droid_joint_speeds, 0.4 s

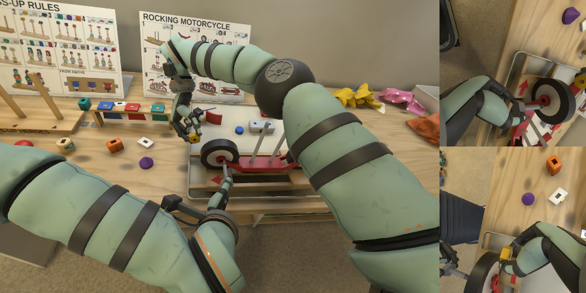R joints 117 33 -113 41 -87 135 118, 560 -152 118, -84 -34 -42, 20 53 -83, 12, tips 13 22 104, 13 56 105, 5 37 53. L joints 116 15 -91 122 61 -94 -51, 406 -177 107, 73 -69 -1, -3 -5 100, 9, tips 13 -24 104, 13 -55 105, 6 -38 53. Torso joints 116. Base. Head -25 31. Camera 237 -38 455, 58 -36 -73, -39 -91 13

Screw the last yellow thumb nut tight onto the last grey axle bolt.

[0.00, 0.00, 0.00, 0.00, 0.00, 0.00, 0.00, 1.00, 0.000, 0.000, 0.000, 0.000, 0.000, 0.000, 0.000, 0.000, 0.000, -0.01, 0.01, -0.01, -0.02, -0.02, 0.03, -0.03, 1.00, 0.000, 0.000, 0.000, 0.000, 0.000, 0.000, 0.000, 0.000, 0.000, 0.000, 0.000, 0.000, 0.000, 0.00, 0.00]
